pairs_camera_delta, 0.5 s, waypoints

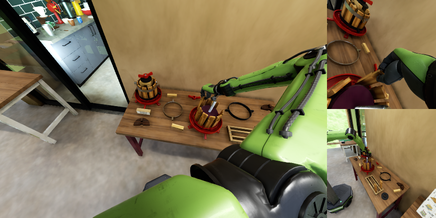R 285 -82 754, 11 49 87, -45 -76 48, 5, tips 15 37 125, 23 57 126, 6 57 126, -10 43 56. Base. Head -23 53. Camera 775, 0 -61 -80

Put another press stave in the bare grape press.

position x=+2 y=+6 z=+1 rotation rx=+0.0 ry=-0.4 rz=-1.2 grip=-5 thumb thumb_x=+2 thumb_y=+14 thumb_z=-5 index index_x=-1 index_y=-6 index_z=-2 middle middle_x=+0 middle_y=-6 middle_z=-3 ring ring_x=+0 ring_y=+0 ring_z=+0 | base forward=+0 left=+0 turn_left=+0.0 | head pan=+0.1 tilt=+0.0
